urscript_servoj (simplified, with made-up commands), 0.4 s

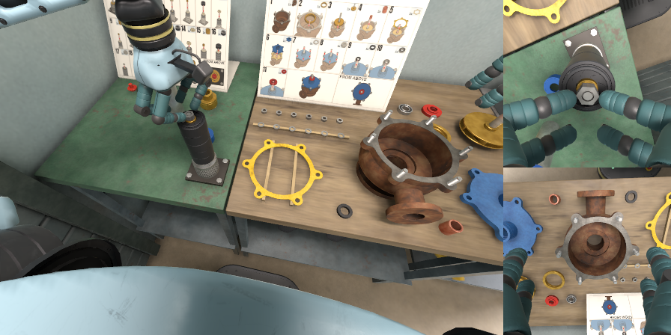R joints 136 61 -101 99 -62 115 132, 402 -299 1120, 0 0 -100, 0 100 0, 112, tips 19 -66 131, 19 66 131, -19 66 131, -19 -66 131. L joints 123 59 -98 120 115 -98 41, 378 203 1014, 0 0 -100, -93 36 0, 17, tips 19 17 109, 19 -16 109, -19 -17 109, -19 17 109. Torso joints 603. Base. Camera 120 14 1288, 52 11 -85, 21 -98 0
right: servoj([2.3752, 1.0635, -1.7640, 1.7290, -1.0859, 2.0080, 2.3075])
right: rq_move(0)
right: set_thumb([0.019, -0.066, 0.131])
right: set_index([0.019, 0.066, 0.131])
right: set_middle([-0.019, 0.066, 0.131])
right: set_ring([-0.019, -0.066, 0.131])
left: servoj([2.1432, 1.0226, -1.7160, 2.0955, 1.9986, -1.7170, 0.7170])
left: rq_move(215)
left: set_thumb([0.019, 0.017, 0.109])
left: set_index([0.019, -0.016, 0.109])
left: set_middle([-0.019, -0.017, 0.109])
left: set_ring([-0.019, 0.017, 0.109])
set_torso([0.603])
set_base([0.000, 0.000, 0.0000])

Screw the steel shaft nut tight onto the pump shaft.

left: servoj([2.2537, 1.0400, -1.8051, 2.1636, 2.0527, -1.6779, 1.8293])
left: rq_move(214)
set_base([0.000, 0.000, 0.0005])
